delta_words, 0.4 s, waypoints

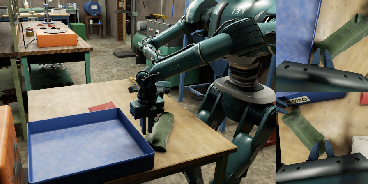R 86 469 977, -9 91 -41, -62 27 74, 21. L 40 461 787, 2 99 10, 91 -6 40, 13. Base. Camera 518, 1 37 93, 100 -2 0

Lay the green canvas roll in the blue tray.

R right 22 up 20 near 3 tipaway 17 ccw 20 tipleft 2 open 1 L right 17 up 18 near 19 tipnear 4 cw 21 tipleft 2 B500500500
